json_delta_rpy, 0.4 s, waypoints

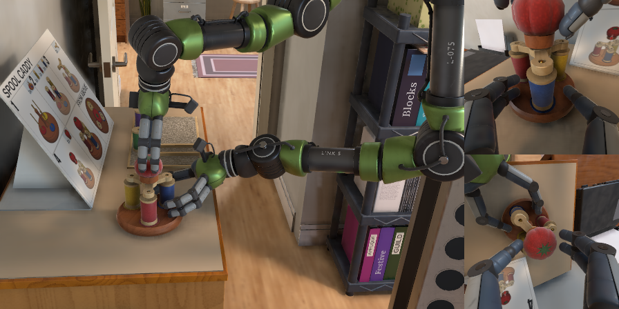R 545 275 1117, -2 34 -94, -22 92 34, 56, tips 0 -37 145, 12 36 146, -12 36 146. L 524 255 1019, 70 64 -32, 64 -76 -11, 68, tips 0 43 146, 12 -42 146, -12 -42 146. Base. Camera 266 1151 1629, 12 -87 -47, -99 -16 5

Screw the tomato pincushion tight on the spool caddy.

{"right": {"position": {"x": 3.9, "y": 0.6, "z": 0.0}, "rotation": {"roll": -4.3, "pitch": -1.4, "yaw": 59.0}, "thumb": {"thumb_x": 0.0, "thumb_y": -0.1, "thumb_z": -0.1}, "index": {"index_x": 0.0, "index_y": -0.1, "index_z": 0.1}, "middle": {"middle_x": 0.0, "middle_y": -0.8, "middle_z": -0.4}}, "left": {"position": {"x": -1.8, "y": 0.8, "z": -12.3}, "rotation": {"roll": -0.9, "pitch": 1.8, "yaw": 0.0}, "grip": 0.61, "thumb": {"thumb_x": 0.0, "thumb_y": 9.2, "thumb_z": -0.1}, "index": {"index_x": 0.0, "index_y": 0.2, "index_z": -0.2}, "middle": {"middle_x": 0.0, "middle_y": -0.6, "middle_z": 0.3}}, "base": {"forward": -0.3, "left": 0.2, "turn_left": 0.0}}
